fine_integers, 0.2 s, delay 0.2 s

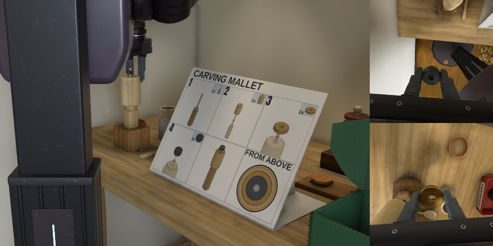R 472 -121 197, 1 0 -100, 82 -58 0, 43. L 305 61 421, 0 0 -100, -78 -62 0, 30. Base. Camera -1010 -226 470, 96 -3 -27, -3 -100 1
47195,-12137,19739,-27905,-14414,-126,4318,30477,6092,42113,-28304,13612,72,3004,0,0,0

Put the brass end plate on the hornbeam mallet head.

41244,-11644,27258,-26630,-16651,-15,3025,30442,6091,42157,-28296,13609,61,2039,4,-2,0
